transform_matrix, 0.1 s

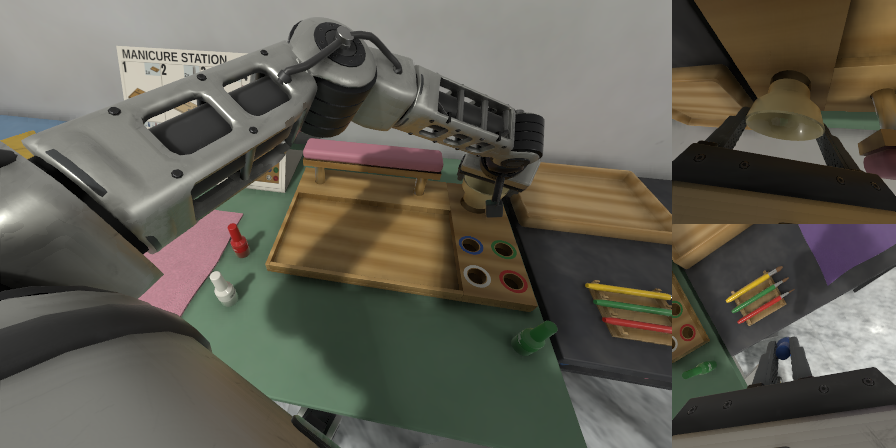R 426 -369 943, 39 3 -92, 7 -100 0, 17. L 660 2 867, 62 0 -79, 0 100 1, 90. Base. Head 31 48. Camera 108 41 1233, 58 35 -74, 52 -86 0
right matrix: 0.918 0.070 0.391 0.426 0.064 -0.998 0.028 -0.369 0.392 -0.001 -0.920 0.943; gripper: 0.017
left matrix: -0.787 0.000 0.617 0.660 0.004 1.000 0.005 0.002 -0.617 0.006 -0.787 0.867; gripper: 0.090
base: 0.000 0.000 0.000
head: 0.544 0.834

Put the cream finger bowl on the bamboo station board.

right matrix: 0.918 0.070 0.390 0.426 0.065 -0.998 0.028 -0.369 0.391 0.000 -0.920 0.943; gripper: 0.000
left matrix: -0.787 -0.002 0.617 0.661 0.002 1.000 0.005 0.002 -0.617 0.006 -0.787 0.865; gripper: 0.080
